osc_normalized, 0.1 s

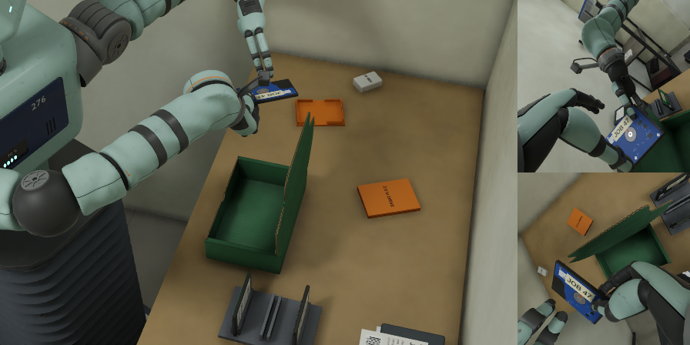R 388 278 311, -45 86 -25, 35 -9 -93, 0, tips 13 32 104, 17 45 105, 1 44 104. L 373 322 363, 33 -10 -94, -69 65 -32, 81, tips 13 7 104, 18 -86 105, 3 -88 105. Base. Camera 958 -495 1211, -38 54 -75, 81 58 0

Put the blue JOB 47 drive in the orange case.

[0.000, 0.000, 0.000, 0.000, 0.000, 0.000, 0.99, 0.000, 0.000, 0.000, 0.000, 0.000, 0.000, 0.000, 0.000, 0.000, 0.005, 0.000, 0.000, 0.004, -0.007, 0.004, -0.94, 0.000, 0.048, -0.014, 0.000, -0.032, -0.009, 0.000, -0.012, -0.006, 0.000, 0.000, 0.000]
